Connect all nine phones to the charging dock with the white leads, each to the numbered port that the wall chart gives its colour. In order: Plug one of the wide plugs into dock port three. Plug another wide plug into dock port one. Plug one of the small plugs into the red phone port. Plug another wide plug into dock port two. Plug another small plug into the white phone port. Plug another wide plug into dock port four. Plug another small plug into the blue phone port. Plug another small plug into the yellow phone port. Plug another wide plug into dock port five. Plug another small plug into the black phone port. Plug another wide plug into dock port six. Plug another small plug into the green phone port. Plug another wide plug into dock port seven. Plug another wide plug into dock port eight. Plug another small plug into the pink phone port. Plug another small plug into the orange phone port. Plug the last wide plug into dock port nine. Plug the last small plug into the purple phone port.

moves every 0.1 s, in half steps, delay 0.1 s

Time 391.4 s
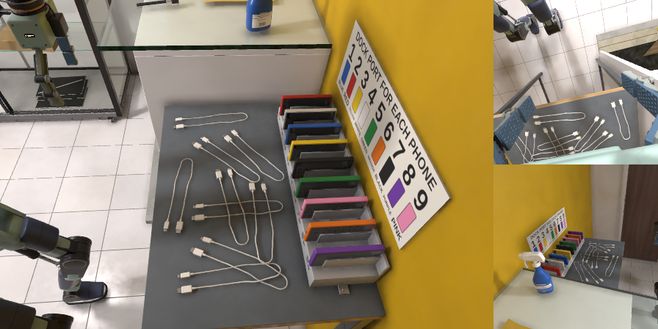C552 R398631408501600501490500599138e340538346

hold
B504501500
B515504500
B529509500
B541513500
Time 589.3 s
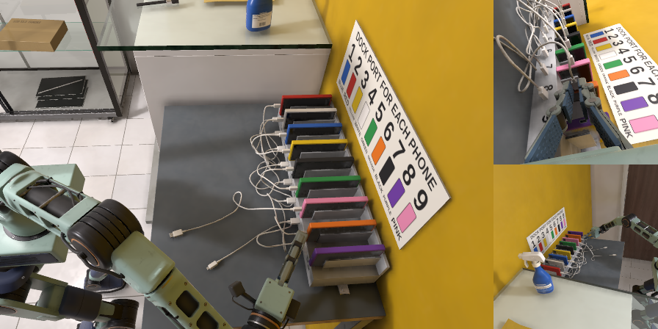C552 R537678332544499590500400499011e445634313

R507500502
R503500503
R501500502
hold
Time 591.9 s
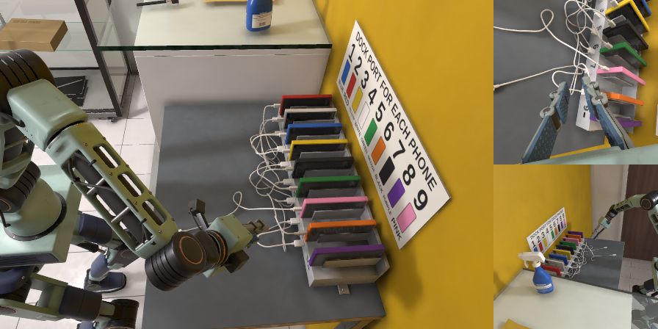C552 R510670334546573550561433542025e415583348

R457514517496544534500
R456514515497546531500
R456514515497548531500
R459514515497550528500
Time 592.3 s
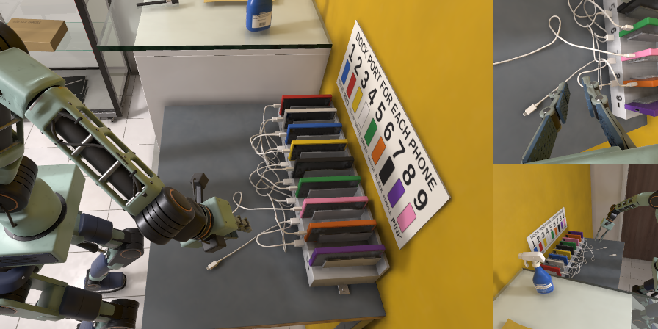C552 R501673337540586533586453519025e404578356

R459516515494552525500
R459514515493552523500
R460514514493552523500e477494526
R460516514492552525500
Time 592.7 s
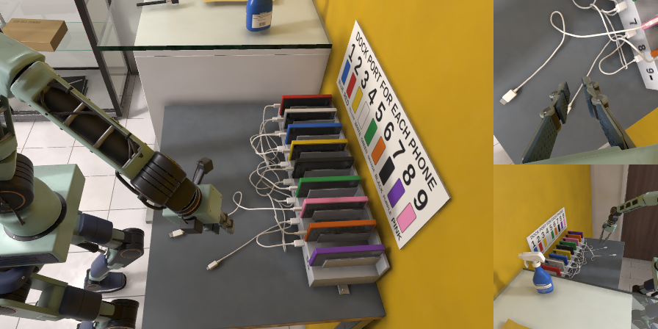C552 R491677340533593515594470484025e395575361

R461516516492552525500
R463514515489550524500
R464514513487550526500
R466514515489550527500
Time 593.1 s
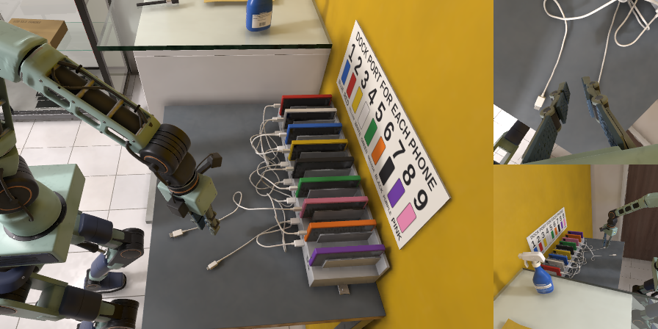C552 R483680343518598499585484450025e394575367

R466516512490548526500
R465516510490548529500
R468516511490548529500
R470516511491546528500
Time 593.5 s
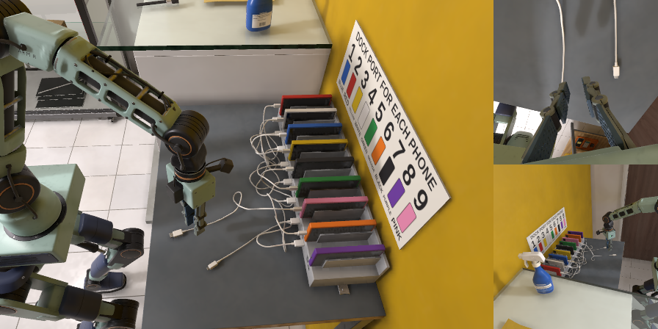C552 R475683346495599488563494423025e401579378

R471514508494542528500
R477510506495530522500
R485508504498518514500
R491504502501510507500
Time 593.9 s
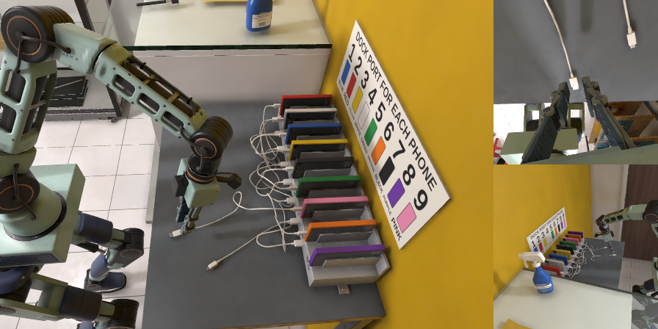C552 R469686348472595487538498407025e412587386

hold
hold
R499512498500498500500
R496524498500496500500
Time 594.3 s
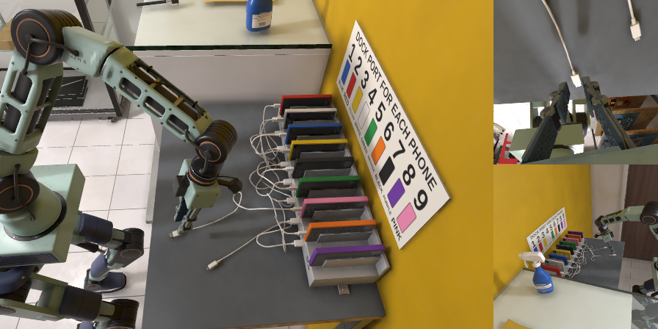C552 R468687348468594488534500406025e414589387

R493530498500494500500
R496530498
R499522498
R499516498
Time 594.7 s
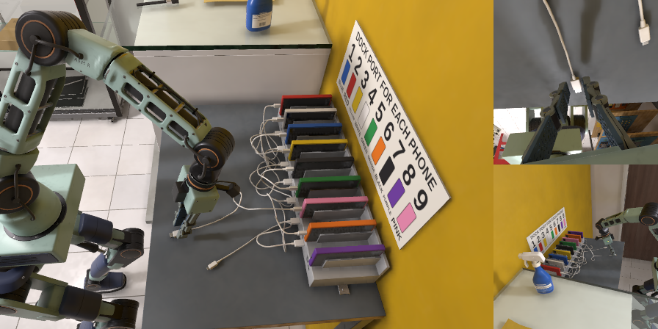C552 R467693348468594488536500407025e416590388

hold
hold
R501500502
hold
hold
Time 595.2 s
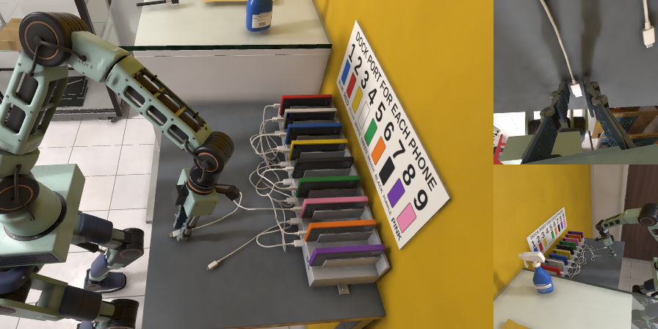C552 R467695348469594488536500407025e416590388

hold
R500500500500500500475
hold
hold
hold
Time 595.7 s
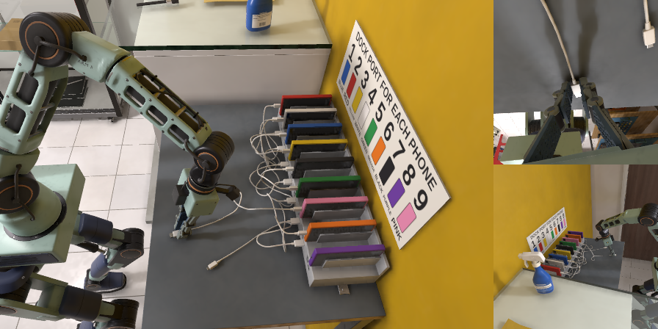C552 R467695348469594488536500407016e416590388

hold
hold
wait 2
R500492500
R502484499500498500500
